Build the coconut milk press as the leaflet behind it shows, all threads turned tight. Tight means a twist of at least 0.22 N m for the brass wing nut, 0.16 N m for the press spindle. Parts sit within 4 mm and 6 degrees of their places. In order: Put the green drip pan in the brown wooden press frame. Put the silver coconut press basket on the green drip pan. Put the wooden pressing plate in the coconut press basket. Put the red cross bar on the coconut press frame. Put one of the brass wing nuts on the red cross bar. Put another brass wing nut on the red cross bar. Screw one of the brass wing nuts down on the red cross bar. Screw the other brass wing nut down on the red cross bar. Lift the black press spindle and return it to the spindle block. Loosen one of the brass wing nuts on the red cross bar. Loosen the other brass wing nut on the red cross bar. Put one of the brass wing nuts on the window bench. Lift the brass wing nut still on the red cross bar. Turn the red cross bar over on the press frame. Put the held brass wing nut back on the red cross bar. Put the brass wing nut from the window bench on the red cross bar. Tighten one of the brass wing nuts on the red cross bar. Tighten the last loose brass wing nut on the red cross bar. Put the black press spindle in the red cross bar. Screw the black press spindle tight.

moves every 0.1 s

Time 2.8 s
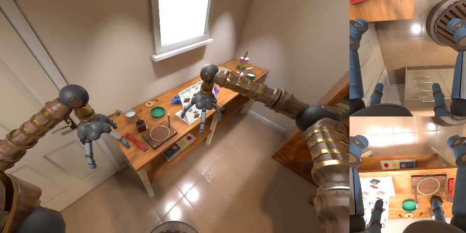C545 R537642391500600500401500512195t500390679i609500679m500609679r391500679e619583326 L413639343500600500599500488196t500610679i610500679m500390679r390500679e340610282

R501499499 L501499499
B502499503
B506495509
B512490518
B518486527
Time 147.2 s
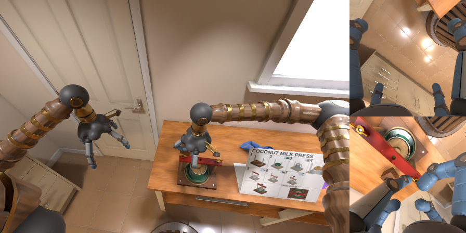C545 R525653337500600501401500512014t500500678i534500632m500534632r466500632e625576324 L414639343500600500599500488196t500610679i610500679m500390679r390500679e341610282

R561494489499502500500e552493457
R564506489499502500500e552499450
R560513490e544503450
R552516491500501499500e536503454
R539515493
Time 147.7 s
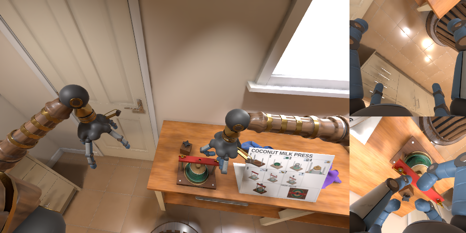C545 R555658332500600500401500515015t500500678i534500632m500534632r466500632e650576297 L413639343500600500599500488196t500610679i610500679m500390679r390500679e340611282

R525513495
R512509497
R504503499
hold
hold
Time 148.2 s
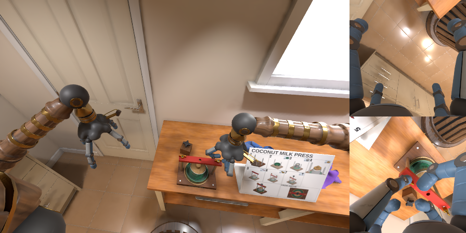C545 R560661331500600500401500515015t500500678i534500632m500534632r466500632e655577289 L413639343500600500599500488196t500610679i610500679m500390679r390500679e340611282

hold
hold
R500509498500501501500
R500518498
R501518499
R502514500
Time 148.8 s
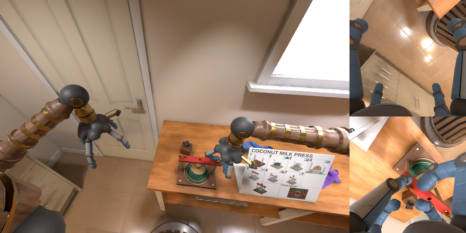C545 R560667331500600500401500515015t500500678i534500632m500534632r466500632e655581289 L413639343500600500599500488196t500610679i610500679m500390679r390500679e340611282

R504508503500500500500
R506502506
R505499507
R502499507
R501499506500499500500t500501500
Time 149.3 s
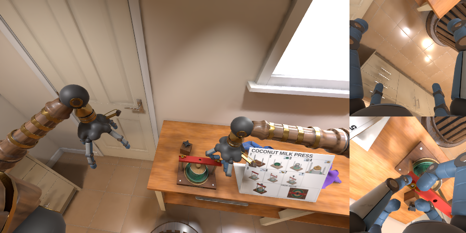C545 R562669334499600499401500515015t500499678i534500632m500534632r466500632e655582289 L413639343500600500599500488196t500610679i610500679m500390679r390500679e340611282

R501499507500498500500
R501500508501493500500
R501500509501488500500e497491507
R500500508501484500500
R499499506501483500500
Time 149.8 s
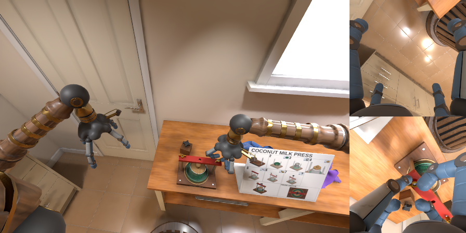C545 R562669338500600499400500498014t500500678i534500632m500534632r466500632e654579292 L413639344500600500599500488196t500610679i610500679m500390679r390500679e340610283

R499499503501489500500
hold
hold
hold
R495499506500501500500
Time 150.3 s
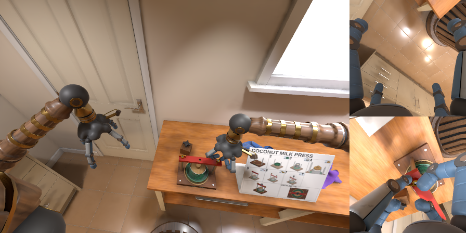C545 R562669338500600500401500488014t500500679i534500632m500534632r466500632e653578292 L413638343500600500599500488196t500610679i610500679m500390679r390500679e340610283

R490499511500502500500
R482500508500503500500
R476500500500504500500
R478499488501504500500
R486498477501504500500t500503499
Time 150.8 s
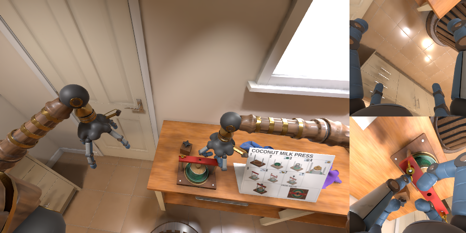C545 R553669339500600500400500494016t500498680i534500632m500534632r466500632e648581299 L413639343500600500599500488196t500610679i610500679m500390679r390500679e340610282

R499499473500504500500
R512499475500504501500t500503499e511499483
R523500485500504501500e515496477
R528500498499505500500t500498501e515495478
R523500512499505500500t500496502e508496488
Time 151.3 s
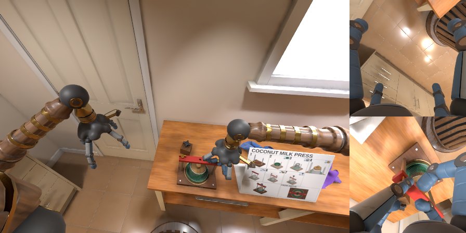C545 R559669331500600500400500503009t500505677i534500632m500534632r466500632e654580291 L413639343500600500599500488196t500610679i610500679m500390679r390500679e340611283

R514500521500504500500t500494502
R500500524500504500500t500493503
R487499521500504500500t500498501
R478499511500504500500t500499500
R475499499501504500500t500503498
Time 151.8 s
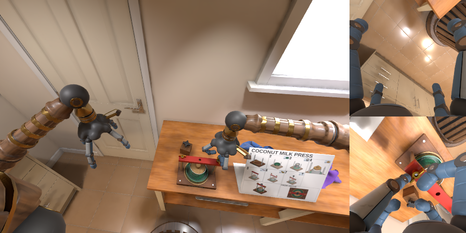C545 R557669342499600499401499511018t500497681i534500632m500534632r466500632e650581296 L413639343500600500599500488196t500610679i610500679m500390679r390500679e340610282

R480499485501504500500
R488499476501504500500
R501499473500504500500e505499493
R513500475500504500500t500502499
R523500486500504500500t500501500
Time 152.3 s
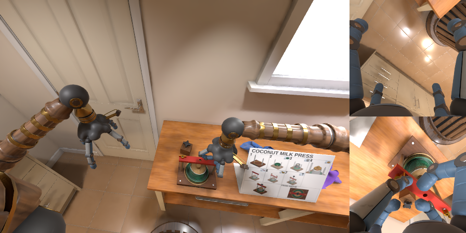C545 R554669332500600500402500519011t500503677i534500632m500534632r466500632e651583295 L413639343500600500599500488196t500610679i610500679m500390679r390500679e340611282

R527500499499504500500
R522500512499505500500t500498502
R513500521500505500500t500495503
R500500524500504500500t500494503
R487499521500504500500t500496502
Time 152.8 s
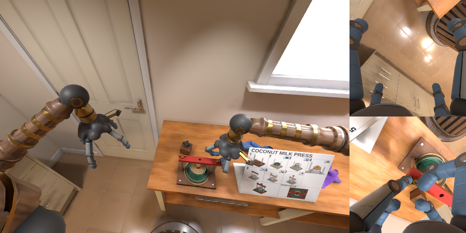C545 R562669339499600499404500527015t500500679i534500632m500534632r466500632e653582291 L413639344500600500599500488196t500610679i610500679m500390679r390500679e340611283

R477499510501504500500
R474499497501504500500e484504521
R480499484500504500500t500503498
R489499475500504500500t500504498
R503499473500504500500t500504498
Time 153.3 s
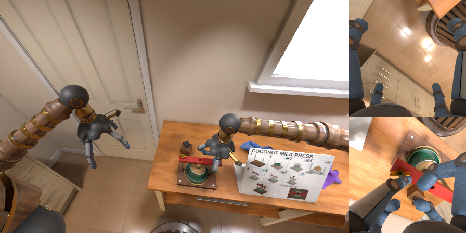C545 R552669336500600499406500535014t500500678i534500632m500534632r466500632e648585298 L413639343500600500599500488196t500610679i610500679m500390679r390500679e340611282

R515500477500504500500
R524500488500504501500t500498501
R527500500500504501500t500496502
R521500513500505500500t500495503
R511500523500505499500e498496505
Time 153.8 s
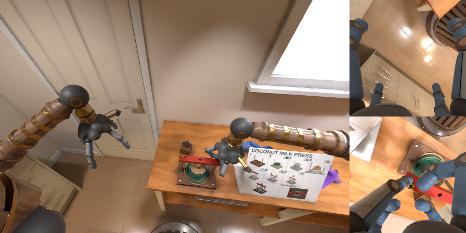C545 R561668334499600500409499542013t500501678i534500632m500534632r466500632e654584289 L413639343500600500599500488196t500610679i610500679m500390679r390500679e340611283

R497500525500504499500t500497502e491497517
R485500520500504500500
R477499507500504500500
R475498495500504500500t500501499
R481498483501504500500
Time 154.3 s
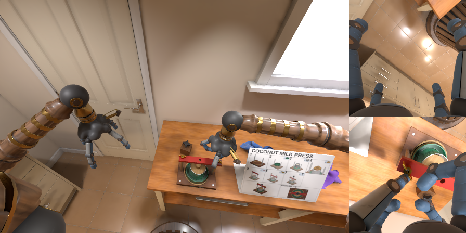C545 R554668341500600499413500550018t500496681i534500632m500534632r466500632e648586298 L413639343500600500599500488196t500610679i610500679m500390679r390500679e340611282

R490499474501504500500t500503498
R504500472500504500500t500503498
R516500476500504500500
R522500487500504501500e514496478
R522500498500503501500t500499501
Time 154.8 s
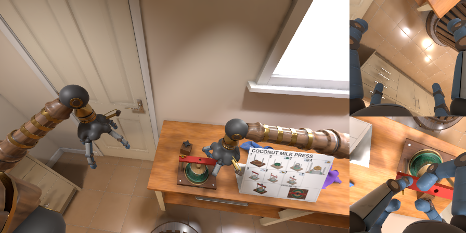C545 R557668331500600500417500556011t500503677i534500632m500534632r466500632e653586291 L413639343500600500599500488196t500610679i610500679m500390679r390500679e340611282

R517500505499503500500t500498501
R511500506t500498501
R505500504t500497502
hold
hold
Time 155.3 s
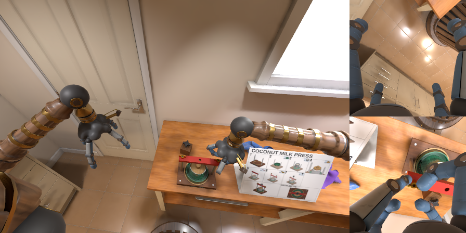C545 R562668333500600499419500558015t500499679i534500632m500534632r466500632e655585288 L413639343500600500599500488196t500610679i610500679m500390679r390500679e340611282

hold
R501498498
R501497497
R500492497
R500487498
